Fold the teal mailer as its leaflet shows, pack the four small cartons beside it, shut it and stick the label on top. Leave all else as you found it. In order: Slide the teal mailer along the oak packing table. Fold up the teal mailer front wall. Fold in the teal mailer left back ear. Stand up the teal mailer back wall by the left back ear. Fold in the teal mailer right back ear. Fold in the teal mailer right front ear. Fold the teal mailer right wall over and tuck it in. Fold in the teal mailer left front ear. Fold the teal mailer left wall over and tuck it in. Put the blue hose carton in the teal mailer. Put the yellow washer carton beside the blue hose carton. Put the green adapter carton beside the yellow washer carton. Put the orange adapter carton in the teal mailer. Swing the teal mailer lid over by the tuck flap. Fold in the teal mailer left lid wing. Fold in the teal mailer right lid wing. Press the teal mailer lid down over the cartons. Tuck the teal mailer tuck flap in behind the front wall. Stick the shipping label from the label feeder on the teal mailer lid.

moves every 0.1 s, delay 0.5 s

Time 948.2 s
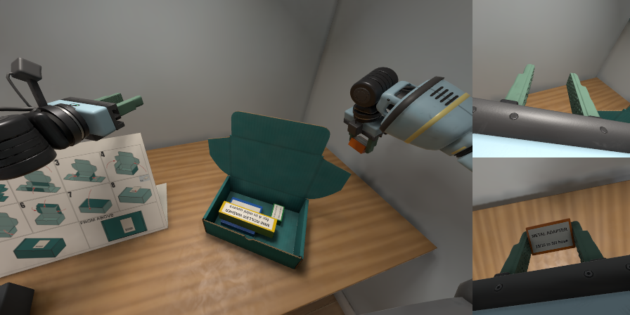C541 R605586363537592512529500404054e617550284 L436539352529509595596500471047e361538251 E492542

B481530441
B483526448
B485522456
B488518464
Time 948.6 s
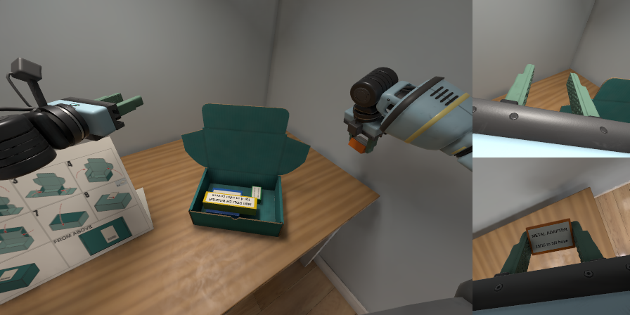C541 R605586363537592512529500404054e617550285 L436539352529509595596500471047e362538251 E492542

B491513473
B494508483
B497504492
hold
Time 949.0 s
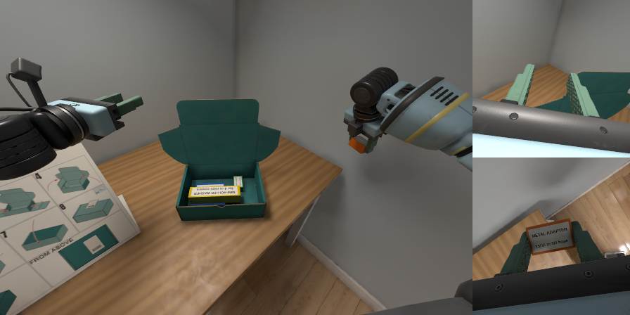C541 R605586363537592512529500404054e617550287 L436539352529509595596500471047e362538250 E492542

hold
hold
hold
hold
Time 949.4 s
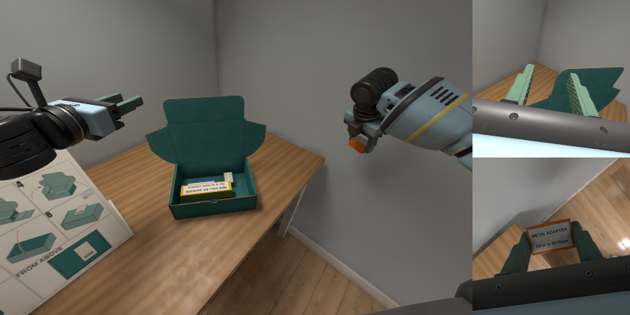C541 R605586363537592512529500404054e617550289 L436539352529509595596500471047e362538249 E492542

R481501499499495501500 L501502502497502504497
R461503498498489502500 L502503505494504508500
R448505497498485502500 L502503507493506509500
R443505496498484503500 L502504506493507510500
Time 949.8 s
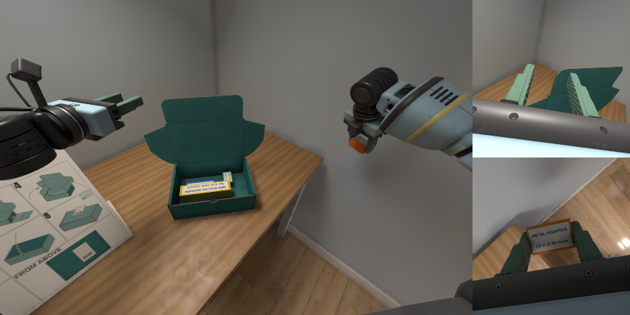C541 R605586363537592511529500404054e617550289 L436539352529509595596500471047e362537249 E492542

R440505496498484503500e480503514 L503504506493508511500
R440505496498483502500e478501515 L504504507493509511500
R440505496498483502500e475503515 L504504507492510511500
R441505496498483502500e474504514 L503504506492510511500
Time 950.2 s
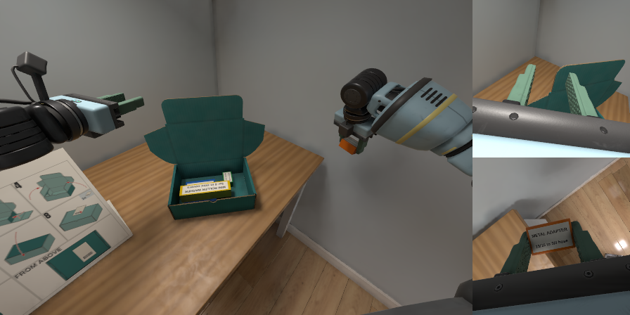C541 R591587363534593515542499409054e613552292 L437540353533518593594507465044e363533249 E492542

R443504496499483502500e473503513 L502502506494510510500
R445505496500484502500e473503512 L502504506494510509500e510489508
R444504497500484502500 L503503507494511509500
R442504496500483501500 L503506506493513509500
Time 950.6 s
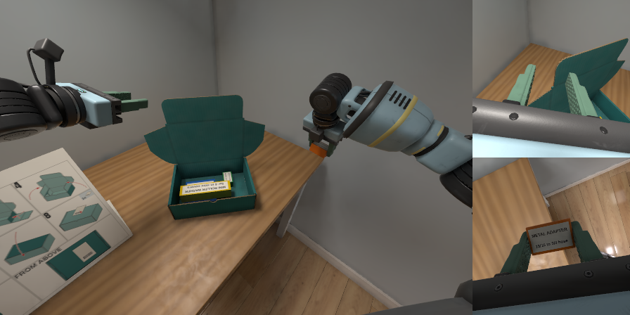C541 R565589362526595519563498423054e604553298 L439542356540534585586517452044e367521251 E492542

R441503496501483501500 L504503506494514508500
R441505496501483501500e463500509 L504504505495514507500
R441505496501483500500e462498508 L505503505495515507500
R441503497502483500500e460499506 L504503506495515506500
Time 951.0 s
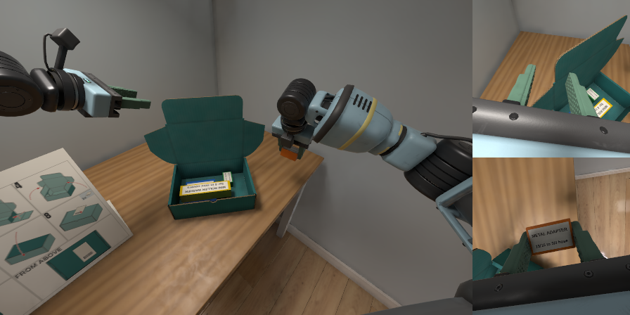C541 R541591361518595524581500441054e591554304 L440543359547547575575524438044e371515254 E492542

R441504496502483500500e459500504 L504504506496515505500
R440503496503483501500e458497502 L503502506497515505500
R441505496503483500500 L503503505497515504500
R441503497503483500500 L503501505497514503500
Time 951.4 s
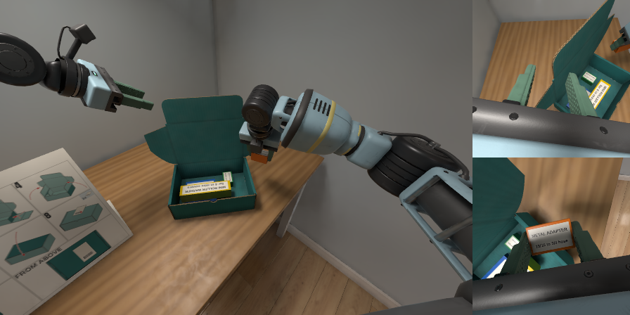C541 R515593360511595529593501463054e575555309 L442544362555559559557526422044e375519262 E492542

R445504496503484500500 L503503504497512502500
R450505497504486499500 L502502504498511501500
R465510498503489499500 L502501504499510501500
R480516499502492500500 L502501503499509501500
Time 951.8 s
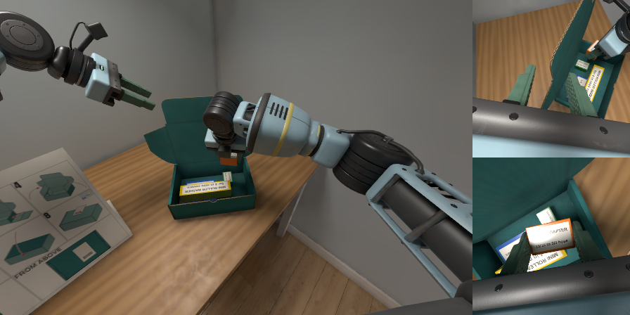C541 R489595358503594534599501488054e557554310 L443545364562566542536524410044e381522270 E492542

R493514500502495500500 L502500502499506500500
hold
R500500500 L500500500
hold
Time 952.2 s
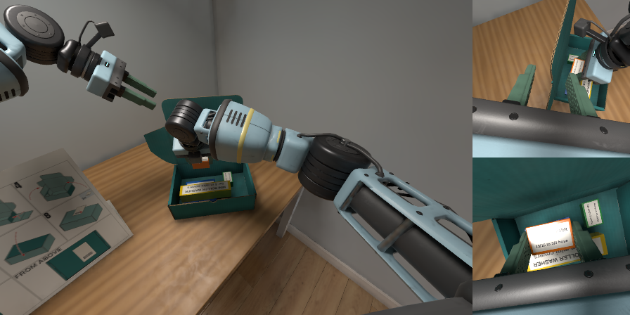C541 R469598357497593537600500508054e543554307 L444546366567568530520522405044e387524275 E492542

R500500500
hold
hold
hold
